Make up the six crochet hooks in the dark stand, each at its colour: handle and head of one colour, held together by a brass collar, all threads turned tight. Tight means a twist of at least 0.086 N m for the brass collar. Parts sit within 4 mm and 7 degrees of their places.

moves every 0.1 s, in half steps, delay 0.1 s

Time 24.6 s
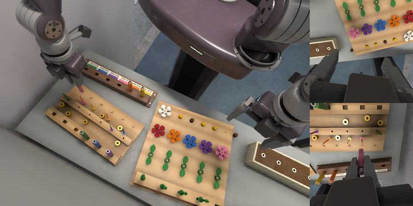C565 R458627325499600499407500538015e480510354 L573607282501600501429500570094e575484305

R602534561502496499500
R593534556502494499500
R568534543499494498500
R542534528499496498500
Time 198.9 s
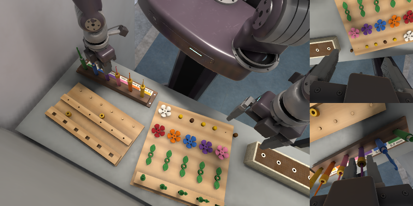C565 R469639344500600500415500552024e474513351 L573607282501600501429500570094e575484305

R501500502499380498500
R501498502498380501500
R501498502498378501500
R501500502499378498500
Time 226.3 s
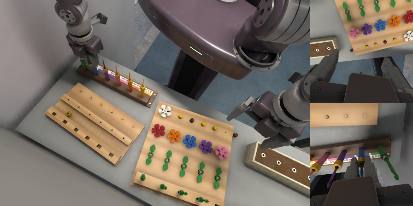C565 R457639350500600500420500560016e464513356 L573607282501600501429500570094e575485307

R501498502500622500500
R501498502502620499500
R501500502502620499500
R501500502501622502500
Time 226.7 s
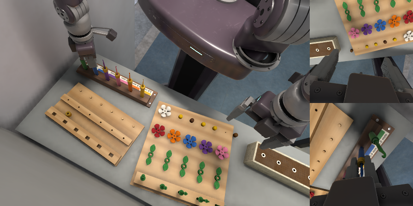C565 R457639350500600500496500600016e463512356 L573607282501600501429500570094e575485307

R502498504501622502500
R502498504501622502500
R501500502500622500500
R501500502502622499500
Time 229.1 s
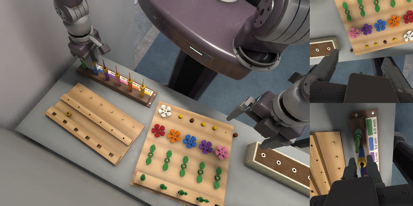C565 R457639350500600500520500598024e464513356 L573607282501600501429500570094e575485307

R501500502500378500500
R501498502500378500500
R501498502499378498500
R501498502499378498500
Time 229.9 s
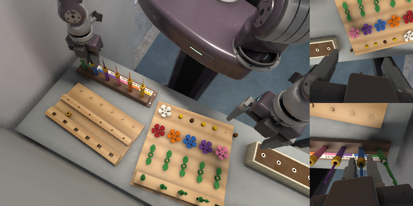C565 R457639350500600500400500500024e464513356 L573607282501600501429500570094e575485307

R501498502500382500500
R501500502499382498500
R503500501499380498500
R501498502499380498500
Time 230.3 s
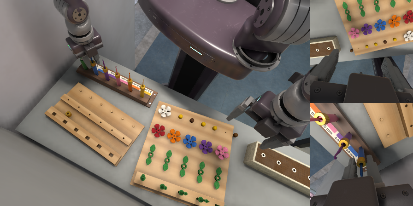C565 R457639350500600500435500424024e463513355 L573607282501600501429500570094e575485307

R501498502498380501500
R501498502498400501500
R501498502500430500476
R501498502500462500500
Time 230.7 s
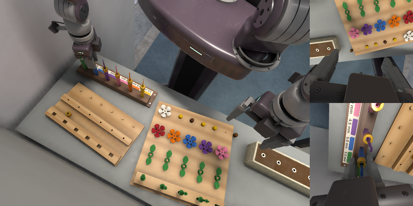C565 R457639350500600500508500400024e464513356 L573607282501600501429500570094e575485307

hold
R500500500500498500500
hold
hold
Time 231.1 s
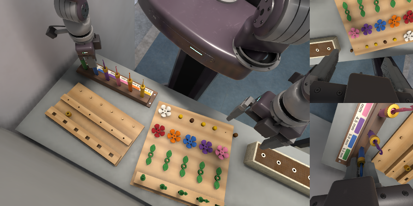C565 R457639350500600500519500402017e464513356 L573607282501600501429500570094e575485307

hold
hold
hold
R501500502500508500500
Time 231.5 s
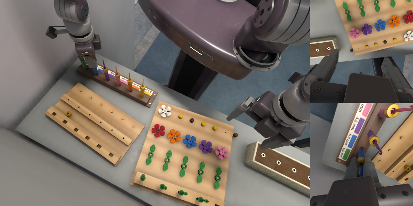C565 R457639350500600500519500402017e464513356 L573607282501600501429500570094e575485307

R501500502500548500500
R501500502500594500500
R501500502500618500500
R501500502501622502500
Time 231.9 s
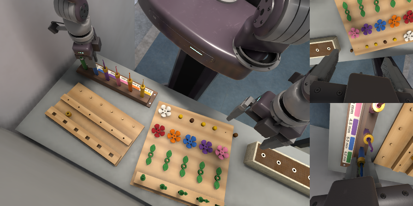C565 R457639350500600500475500403016e463512355 L573607282501600501429500570094e575485307

R501500502501616502500
R501500502500610500500
R501500502500612500500
R501500502500616500500
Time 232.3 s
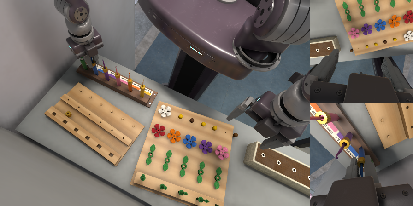C565 R457639350500600500411500454016e464513356 L573607282501600501429500570094e575485307

R501500502500620500500
R501500502500622500500
R501500502502622499500
R501500502502622499500
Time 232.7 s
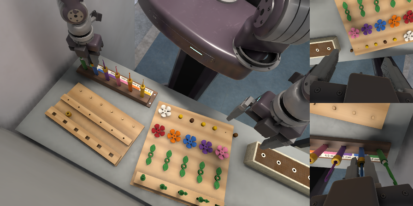C565 R457639350500600499408500539016e464513356 L573607282501600501429500570094e575485307

R501500502503622501500
R501500502501622502500
R501500502501620502500
R501500502501620502500
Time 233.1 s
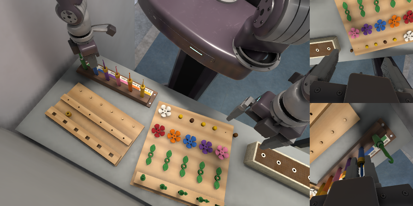C565 R457639350500600500472500596016e464513356 L573607282501600501429500570094e575485307

R501500502500622500500
R501500502500622500500
R501500502502622499500
R501500502503622501500
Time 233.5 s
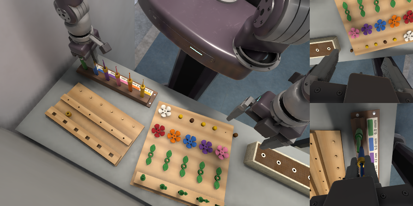C565 R457639350500600499557500582016e464513356 L573607282501600501429500570094e575485307

R502500504503622501500
R502500504501620502500
R501500502500620500500
R501500502500620500500
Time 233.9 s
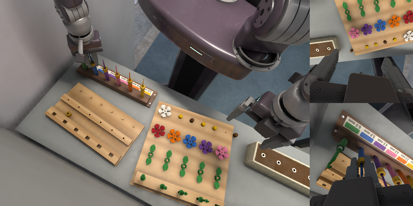C565 R457639350500600500600500508016e464513356 L573607282501600501429500570094e575485307

R501500502500602500500
R501500502501572502510
R501500502502538499508
R501498502500514500500
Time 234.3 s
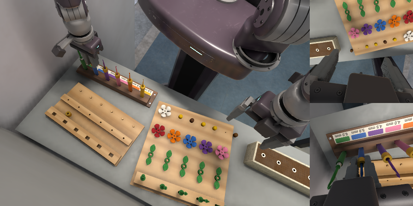C565 R457639350500600500584500446026e464513356 L573607282501600501429500570094e575485307

R501498502500502500500
hold
R501500502500466500500
R501500502500420500500
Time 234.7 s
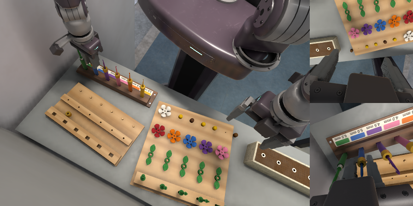C565 R457639350500600500584500445024e464513356 L573607282501600501429500570094e575485307

R501498502500392500500
R503498501499386498500
R503498501499386498500
R501500502497386499500
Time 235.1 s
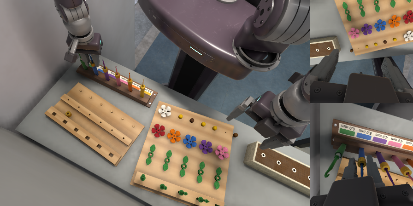C565 R458639350500600500598500518024e464513356 L573607282501600501429500570094e575485307

R498498501497386499500
R501498502500386500500
R501500502500386500500
R501500502499386498500
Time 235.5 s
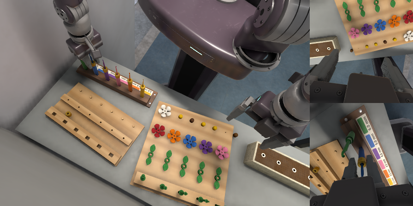C565 R457639350500600500553500585024e464513356 L573607282501600501429500570094e575485307

R501498502499386498500
R501498502498386501500
R503500501498386501500
R503500501500386500500
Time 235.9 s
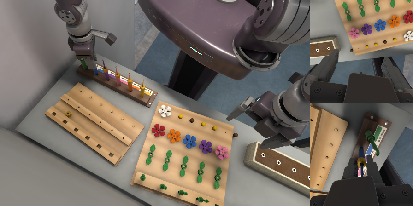C565 R457639350500600500472500596024e464513356 L573607282501600501429500570094e575485307

R501498502499386498500
R501498502499386498500
R501500502500386500500
R501500502498386501500
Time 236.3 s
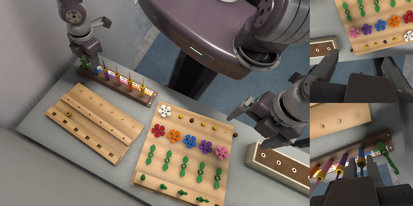C565 R457639350500600500410500544024e464513356 L573607282501600501429500570094e575485307

R501500502500406500500
R501498502500432500476
R503498501500462500500
R503498501500486500500
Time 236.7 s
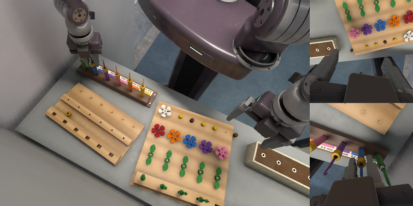C565 R457639350500600500401500484017e464513356 L573607282501600501429500570094e575485307

R501498502500498500500
hold
hold
hold
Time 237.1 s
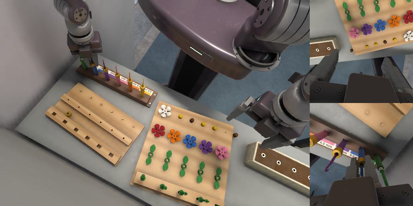C565 R457639350500600500402500481017e464513356 L573607282501600501429500570094e575485307

hold
hold
R501500502500542500500
R501500502500584500500
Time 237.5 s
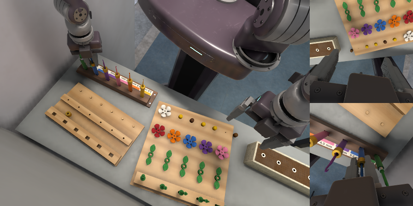C565 R457639350500600500401500484017e464513356 L573607282501600501429500570094e575485307

R501498502500606500500
R501498502500612500500
R501498502500614500500
R501498502501614502500
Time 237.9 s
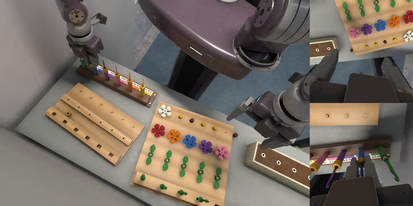C565 R457639350500600500418500557017e464513357 L573607282501600501429500570094e575485307

R501498502503614501500
R501500502502614499500
R501500502500614500500
R501500502501614502500
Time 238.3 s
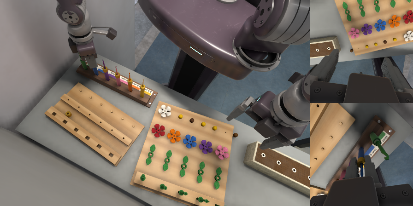C565 R457639350500600500487500599017e464513356 L573607282501600501429500570094e575485307

R501498502501614502500
R501498502501614502500
R501498502500614500500
R501498502500614500500
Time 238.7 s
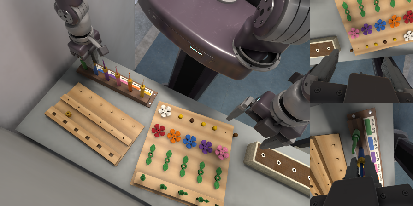C565 R457639350500600500565500576017e464513356 L573607282501600501429500570094e575485307

R501498502500616500500
R501498502503614501500
R501498502503594501500
R503500501500568500500
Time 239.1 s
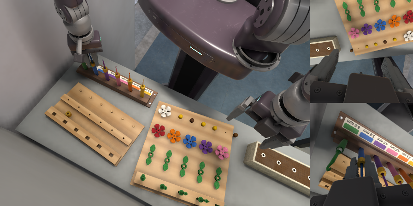C565 R457639350500600500600500506018e464513356 L573607282501600501429500570094e575485307

R502500499498538501500
hold
hold
hold
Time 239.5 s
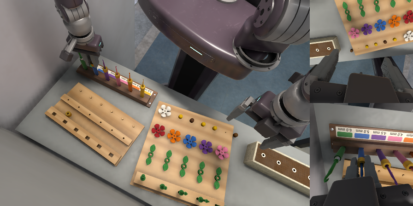C565 R457639350500600500598500482016e464513356 L573607282501600501429500570094e575485307

hold
R501498502500546500500
R501498502500584500500
R501500502500568500500
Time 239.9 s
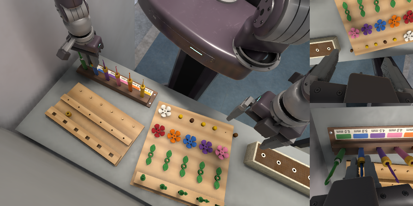C565 R457639350500600500589500455016e464513356 L573607282501600501429500570094e575485307

hold
hold
hold
R501500502500498500510
R501500502500490500508
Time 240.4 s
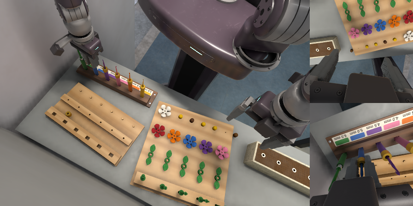C565 R457639350500600500584500445027e464513356 L573607282501600501429500570094e575485307

R501498502500462500500
R501498502500434500500
R502498504500418500500
R501498502500418500500
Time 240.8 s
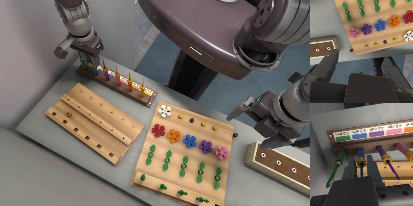C565 R457639350500600500597500475024e464513356 L573607282501600501429500570094e575485307

R501498502500430500500
R501500502499448498476
R501500502499470498500
hold
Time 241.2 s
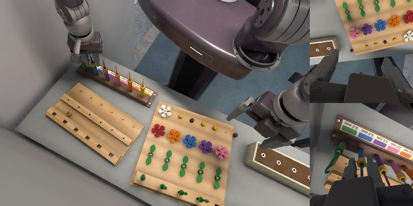C565 R457639350500600500598500520016e464513356 L573607282501600501429500570094e575485307

hold
hold
hold
R501498502500548500500
R501498502501586502500
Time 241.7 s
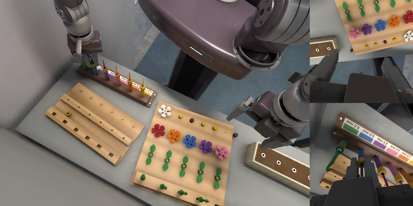C565 R457639350500600500598500520016e464513356 L573607282501600501429500570094e575485307

R501498502501570502500
R501498502500530500500
hold
hold
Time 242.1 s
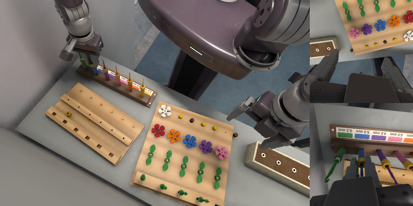C565 R457639350500600500598500480017e464513356 L573607282501600501429500570094e575485307

hold
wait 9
R501500502500500500511
R501496502500492500500
R501478502500460500500
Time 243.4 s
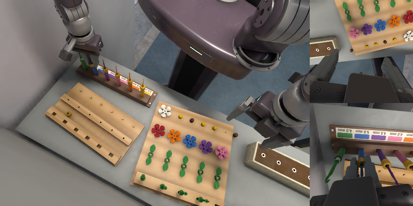C565 R457639350500600500598500481028e463513356 L573607282501600501429500570094e575485307

R501454502498426501500e519458514
R501424502498408501500e541434535 Le501498497
R498402496500404500500e555422548
R489398479504390498500e564428542 Le500502504
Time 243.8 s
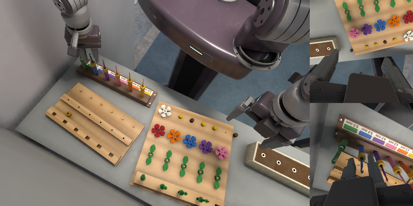C565 R458631349500600497598501522028e467504359 L573607282501600501429500570094e575485307

R473406462507370501500
R454460439507374506500
R453532416503394503500
R456568408500402500500
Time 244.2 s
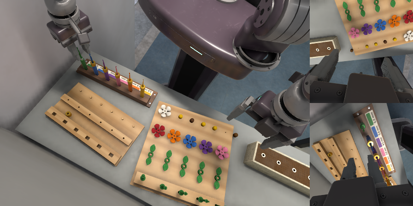C565 R452620339500600500552500585028e471502357 L574607282500600500429500570094e575485307

R456574408499402498500
R458574411497402499500
R462578416497402499500
R469584426497402499500
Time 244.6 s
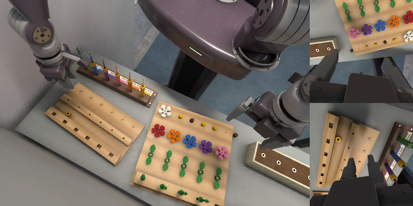C565 R443635320500600501486499599028e464520344 L573607281501600500429500570094e575485307

R475590441497402499500
R484578463496402500500
R494558481496410500500
R499532494496442502500
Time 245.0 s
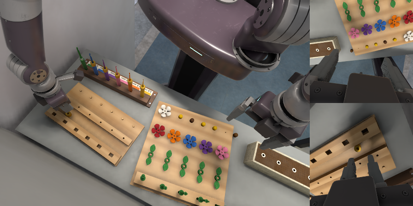C565 R438652309501600501426500567028e461537337 L573607281501600501429500570094e575485307

hold
R503500501498496501500
hold
hold
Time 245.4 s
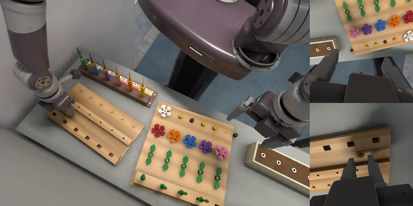C565 R438654309500600500415500553028e461538337 L573607282501600501429500570094e575485307

R501508502
R501518502500502500500
R500522500
R500518500
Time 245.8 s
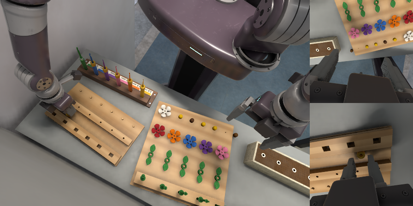C565 R438657309500600500415500553028e461541336 L573607282501600501429500570094e575485307

R501516502
R501512502
R501508502
hold
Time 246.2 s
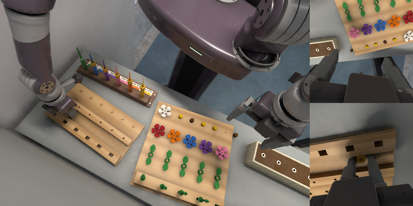C565 R438660309500600500415500553028e460544336 L573607282501600501429500570094e575485307

hold
R501498502500500500472
hold
hold
